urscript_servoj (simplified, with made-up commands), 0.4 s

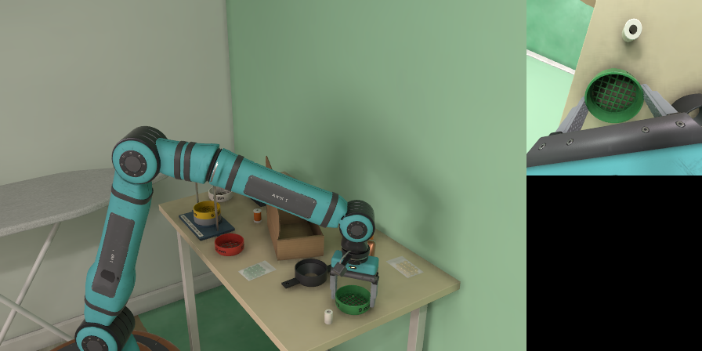R joints 46 14 97 -1 69 -77, 556 -518 24, -1 0 -100, -52 85 0, 90. Camera -273 -1287 870, 54 74 -41, 80 -60 -3
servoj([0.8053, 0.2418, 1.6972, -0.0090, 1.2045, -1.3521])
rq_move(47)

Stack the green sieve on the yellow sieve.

servoj([0.8102, 0.1697, 1.7045, -0.0089, 1.2718, -1.3713])
rq_move(60)
